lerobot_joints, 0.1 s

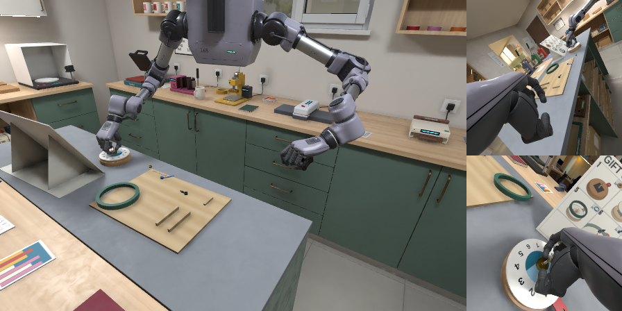R joints -30 36 114 19 -44 20, 340 -411 919, 0 1 -100, 100 0 0, 11, tips 16 28 108, 22 64 110, 5 44 74, -11 40 66, -27 38 60. L joints -17 67 103 120 -52 -78, 379 381 1023, 14 -31 -94, -40 85 -34, 10, tips 15 -29 108, 22 -64 109, 5 -44 74, -11 -40 66, -27 -38 59. Torso joints 775. Base. Camera 1157 434 1453, -84 -28 -46, -33 94 2
{"right_j1.pos": -30.5, "right_j2.pos": 36.2, "right_j3.pos": 114.1, "right_j4.pos": 19.4, "right_j5.pos": -44.2, "right_j6.pos": 20.1, "right_grip.pos": 12, "right_thumb_x.pos": 15.5, "right_thumb_y.pos": 27.7, "right_thumb_z.pos": 108.5, "right_index_x.pos": 22.5, "right_index_y.pos": 64.4, "right_index_z.pos": 109.6, "right_middle_x.pos": 5.0, "right_middle_y.pos": 43.7, "right_middle_z.pos": 74.1, "right_ring_x.pos": -11.3, "right_ring_y.pos": 40.1, "right_ring_z.pos": 66.0, "right_little_x.pos": -27.1, "right_little_y.pos": 37.7, "right_little_z.pos": 59.5, "left_j1.pos": -17.3, "left_j2.pos": 66.7, "left_j3.pos": 103.4, "left_j4.pos": 120.3, "left_j5.pos": -52.5, "left_j6.pos": -78.4, "left_grip.pos": 10, "left_thumb_x.pos": 15.2, "left_thumb_y.pos": -29.0, "left_thumb_z.pos": 108.4, "left_index_x.pos": 22.4, "left_index_y.pos": -63.8, "left_index_z.pos": 109.4, "left_middle_x.pos": 5.0, "left_middle_y.pos": -43.8, "left_middle_z.pos": 73.8, "left_ring_x.pos": -11.3, "left_ring_y.pos": -40.1, "left_ring_z.pos": 66.5, "left_little_x.pos": -27.0, "left_little_y.pos": -37.5, "left_little_z.pos": 59.1, "t1.pos": 774.6, "forward.pos": 0.0, "left.pos": 0.0, "turn_left.pos": 0.0}

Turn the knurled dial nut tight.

{"right_j1.pos": -27.6, "right_j2.pos": 25.6, "right_j3.pos": 113.7, "right_j4.pos": -0.8, "right_j5.pos": -54.2, "right_j6.pos": 41.8, "right_grip.pos": 12, "right_thumb_x.pos": 15.5, "right_thumb_y.pos": 24.7, "right_thumb_z.pos": 108.5, "right_index_x.pos": 22.5, "right_index_y.pos": 63.4, "right_index_z.pos": 109.7, "right_middle_x.pos": 5.0, "right_middle_y.pos": 43.8, "right_middle_z.pos": 74.2, "right_ring_x.pos": -11.5, "right_ring_y.pos": 40.1, "right_ring_z.pos": 65.4, "right_little_x.pos": -27.3, "right_little_y.pos": 37.6, "right_little_z.pos": 59.6, "left_j1.pos": -17.3, "left_j2.pos": 66.7, "left_j3.pos": 103.4, "left_j4.pos": 120.3, "left_j5.pos": -52.5, "left_j6.pos": -78.4, "left_grip.pos": 10, "left_thumb_x.pos": 15.2, "left_thumb_y.pos": -29.3, "left_thumb_z.pos": 108.5, "left_index_x.pos": 22.3, "left_index_y.pos": -63.1, "left_index_z.pos": 109.3, "left_middle_x.pos": 5.0, "left_middle_y.pos": -43.8, "left_middle_z.pos": 73.7, "left_ring_x.pos": -11.3, "left_ring_y.pos": -39.3, "left_ring_z.pos": 66.0, "left_little_x.pos": -27.0, "left_little_y.pos": -37.5, "left_little_z.pos": 59.0, "t1.pos": 774.6, "forward.pos": 0.0, "left.pos": 0.0, "turn_left.pos": 0.0}
